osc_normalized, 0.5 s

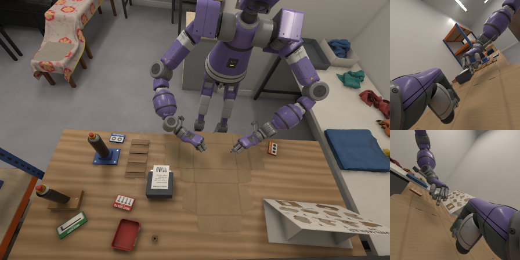R 488 -103 79, 24 54 -81, 33 74 59, 0, tips 21 44 81, 18 48 125, 6 44 74, -10 41 67. L 474 61 78, 35 -47 -81, -47 66 -59, 0, tips 21 -44 81, 17 -48 125, 6 -43 74, -10 -41 66. Base. Camera 922 -210 937, -54 5 -84, -9 99 12

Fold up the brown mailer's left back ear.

[0.000, 0.000, 0.000, 0.000, 0.000, 0.000, 1.00, 0.000, 0.000, 0.000, 0.000, 0.000, 0.000, 0.000, 0.000, 0.000, 0.000, 0.000, 0.000, 0.109, -0.142, -0.041, 0.107, -0.040, 0.057, 1.00, 0.000, 0.000, 0.000, 0.000, 0.000, 0.000, 0.000, 0.000, 0.000, 0.000, 0.000, 0.000, 0.000, 0.000, 0.000]
